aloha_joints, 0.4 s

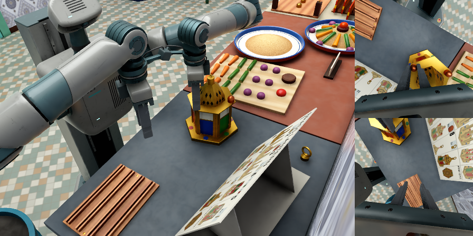R joints 124 29 -83 108 -54 102 23, 454 -98 240, 0 0 -100, 88 -47 0, 42. L joints 112 37 -79 123 -61 100 -48, 434 142 151, -1 0 -100, -66 75 0, 22. Torso joints 488. Base. Camera 939 -449 794, -53 52 -67, 75 66 -8
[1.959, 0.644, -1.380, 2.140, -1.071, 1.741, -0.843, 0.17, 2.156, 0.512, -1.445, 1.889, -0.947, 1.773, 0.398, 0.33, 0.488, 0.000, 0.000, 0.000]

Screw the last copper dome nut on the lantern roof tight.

[2.045, 0.658, -1.487, 2.142, -1.049, 1.665, -0.317, 0.29, 2.156, 0.511, -1.445, 1.888, -0.946, 1.774, 0.398, 0.33, 0.487, 0.000, 0.000, 0.000]
